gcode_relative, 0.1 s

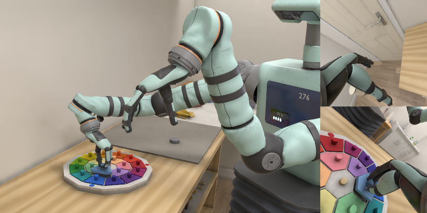R 513 -360 53, 0 -1 -100, -34 94 -1, 6, tips 13 29 104, 20 48 105, 6 47 105. L 575 53 326, 0 0 -100, -100 0 0, 81, tips 13 10 103, 18 -89 104, 3 -89 105. Base. Camera 859 560 504, -49 -84 -24, -87 49 8

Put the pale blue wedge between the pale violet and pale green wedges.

T1 G91 G1 X0.7 Y0.0 Z-2.5 A1.6 B0.1 C-1.2 S0.0
